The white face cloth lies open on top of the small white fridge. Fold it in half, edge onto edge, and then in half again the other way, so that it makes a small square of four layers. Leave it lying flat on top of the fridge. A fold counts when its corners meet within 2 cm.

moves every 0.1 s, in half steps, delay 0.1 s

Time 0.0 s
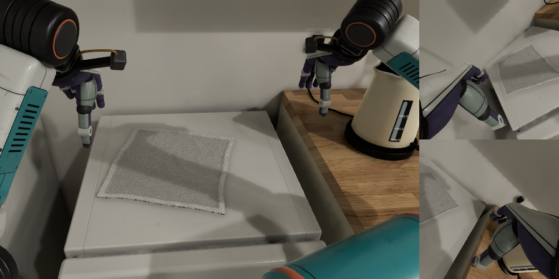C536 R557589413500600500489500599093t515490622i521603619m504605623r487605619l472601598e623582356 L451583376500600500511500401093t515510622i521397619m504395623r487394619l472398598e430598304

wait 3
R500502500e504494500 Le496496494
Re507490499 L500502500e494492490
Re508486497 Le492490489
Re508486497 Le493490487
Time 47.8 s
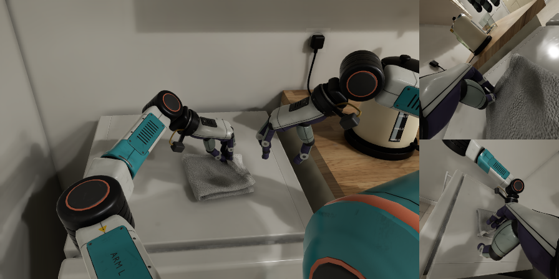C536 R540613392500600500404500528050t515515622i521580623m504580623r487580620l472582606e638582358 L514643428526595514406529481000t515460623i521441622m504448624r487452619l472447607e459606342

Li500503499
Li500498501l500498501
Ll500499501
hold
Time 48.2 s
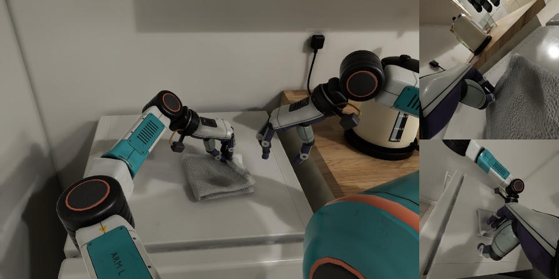C536 R540613392500600500404500528050t515515622i521580623m504580623r487580620l472582606e638582358 L514643428526595514406529481000t515460623i521442622m504448624r487452619l472445607e459606342

Li500502500l500503499
Li500504499l500505499
Li500505499
Li500504499
Li500504499
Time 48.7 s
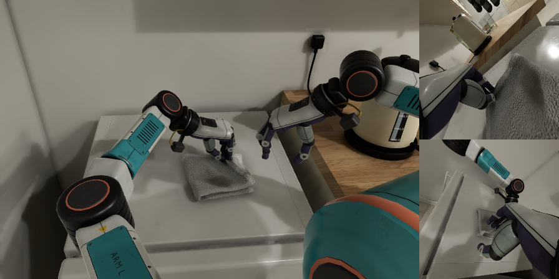C536 R540613392500600500404500528050t515515622i521580623m504580623r487580620l472582606e638582358 L514643428526595514406529481000t515460623i521443622m504448624r487452619l472449606e459606342

Li500505499
hold
Li500505498
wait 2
Li499495501
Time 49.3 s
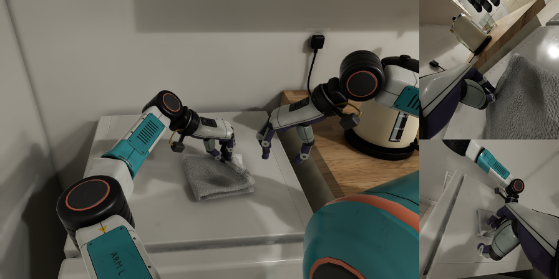C536 R540613392500600500404500528050t515515622i521580623m504580623r487580620l472582606e638582358 L514643428526595514406529481000t515460623i522445621m504448624r487452619l472450606e459606342

hold
hold
Li500498501
Lt500494498i500496501m500503499r500495500l501496501
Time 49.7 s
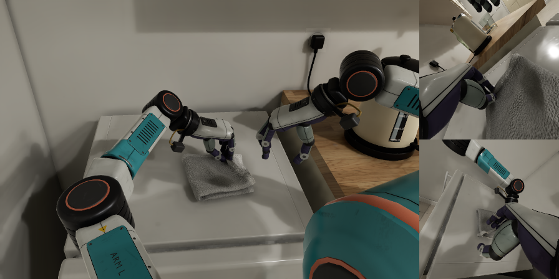C536 R540613392500600500404500528050t515515622i521580623m504580623r487580620l472582606e638582358 L514643428526595514406529481000t515460623i521441622m504448624r487452619l472450606e459606342

Lt501485494i500501500m500505498
Lt502477489i499507498m501508496r500497500l500498501
L501498498t502476488i499510497m501510495
L503494499500500504500r500501500
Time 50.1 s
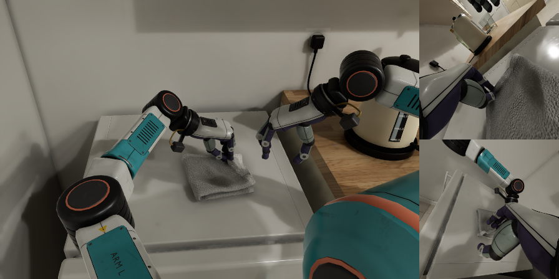C536 R540613392500600500404500528050t515515622i521580623m504580623r487580620l472582606e638582358 L514643428526595514406529481000t516455622i521440622m504448624r487448619l473446607e459606342

L502488501498500512500t502479489
L504482500497500519500
L506482501495500522500
L504488500496500516500
